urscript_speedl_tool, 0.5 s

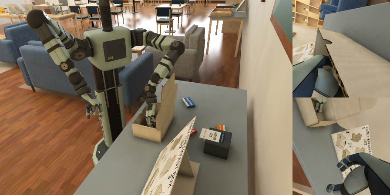R -269 566 765, -12 91 -41, 95 -1 -31, 43, tips 13 11 105, 20 67 105, 5 67 106, -8 34 55. L 18 740 927, 37 92 -15, 39 -1 92, 66, tips 13 0 105, 20 -78 105, 6 -78 105, -9 -34 55. Base. Camera 761, -2 52 85, 100 4 0

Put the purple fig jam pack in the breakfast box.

speedl(in_tool([0.000, 0.000, 0.000, 0.00, 0.00, 0.00]), a=5) # right
rq_move(119) # right
set_thumb([0.000, 0.000, 0.000]) # right
set_index([0.000, 0.000, 0.000]) # right
set_middle([0.000, 0.000, 0.000]) # right
set_ring([0.000, 0.000, 0.000]) # right
speedl(in_tool([-0.003, -0.001, -0.009, 0.00, 0.00, 0.00]), a=5) # left
rq_move(46) # left
set_thumb([0.000, 0.000, 0.000]) # left
set_index([0.000, 0.000, 0.000]) # left
set_middle([0.000, 0.000, 0.000]) # left
set_ring([0.000, 0.000, 0.000]) # left
set_base([0.000, 0.000, 0.000])
